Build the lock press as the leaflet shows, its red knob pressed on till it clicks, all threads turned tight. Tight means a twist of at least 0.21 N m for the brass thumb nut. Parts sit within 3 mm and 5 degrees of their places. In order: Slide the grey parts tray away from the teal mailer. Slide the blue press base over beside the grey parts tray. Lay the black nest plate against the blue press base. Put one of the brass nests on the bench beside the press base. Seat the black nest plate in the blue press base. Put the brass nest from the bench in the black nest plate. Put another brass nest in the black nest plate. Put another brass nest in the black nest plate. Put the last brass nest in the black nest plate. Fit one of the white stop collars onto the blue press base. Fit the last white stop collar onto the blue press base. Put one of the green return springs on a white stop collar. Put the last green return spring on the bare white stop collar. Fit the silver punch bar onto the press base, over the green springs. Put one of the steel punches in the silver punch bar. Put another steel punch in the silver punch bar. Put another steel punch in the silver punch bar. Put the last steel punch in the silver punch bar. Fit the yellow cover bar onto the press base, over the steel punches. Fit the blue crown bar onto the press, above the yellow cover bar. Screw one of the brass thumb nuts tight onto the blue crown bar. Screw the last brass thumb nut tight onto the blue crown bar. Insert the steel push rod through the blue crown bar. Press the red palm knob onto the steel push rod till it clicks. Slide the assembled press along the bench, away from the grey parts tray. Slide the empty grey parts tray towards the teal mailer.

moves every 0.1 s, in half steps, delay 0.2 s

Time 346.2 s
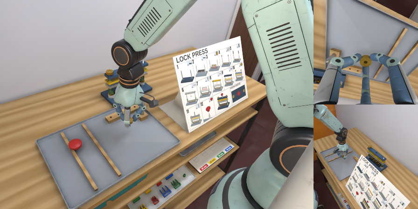C540 R489626387499600500416499447025t500480647i518510647m482510646e540501353

R498474598500462500500
R501474598503462500500
R502474599503462500500
R505474599503462500500
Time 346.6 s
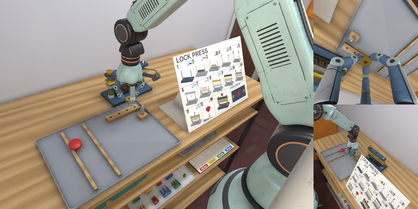C540 R488621408499600500434499424025t500480647i518510647m482510646e540505361

R508474599503460500500
R511474599503460500500
R512474597501462501500
R515474597501462501500
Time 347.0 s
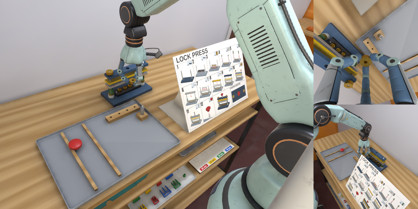C540 R490615430499600500459500409025t500480647i518510647m482510646e541511371

R519474595503464500500
R521474597503464500500
R520476591501464499500
R521480584501466499500
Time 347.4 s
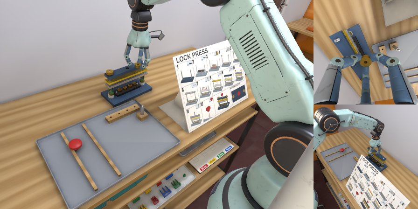C540 R494609451499600500486500401025t500480647i518510647m482510646e542521381

R516494566501474501500
R512508546501482501500
R507522525
R500530508
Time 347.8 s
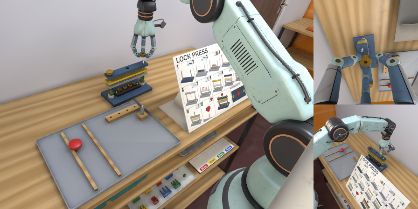C540 R498607466499600500507500400025t500480647i518510647m482510646e542533390

R499522501
hold
hold
hold
